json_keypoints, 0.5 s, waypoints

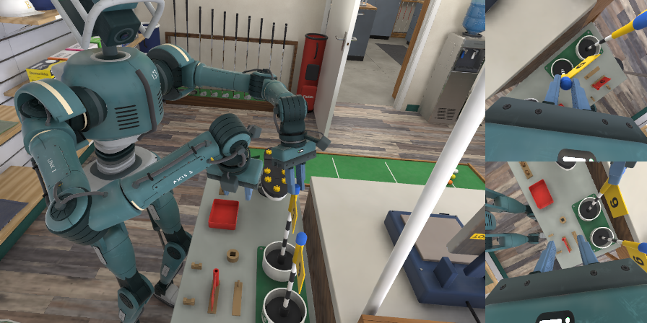R 490 -87 366, -8 36 -93, 98 21 -1, 42. L 589 53 328, 26 -13 -96, -44 -90 0, 22. Base. Camera 750 -583 836, -37 74 -56, 87 49 6
{"right": {"points": [500.1, -130.2, 477.1, 460.1, -93.3, 365.8, 520.7, -80.6, 365.5]}, "left": {"points": [557.4, 68.4, 442.6, 579.4, 34.4, 327.7, 597.7, 71.9, 327.7]}, "base": [0.0, 0.0, 0.000]}

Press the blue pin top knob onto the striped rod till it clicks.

{"right": {"points": [498.6, -129.6, 476.7, 459.8, -93.3, 364.8, 520.4, -80.4, 365.2]}, "left": {"points": [558.2, 68.0, 446.8, 584.0, 43.7, 331.7, 593.1, 62.6, 331.7]}, "base": [-0.3, -0.1, 0.000]}
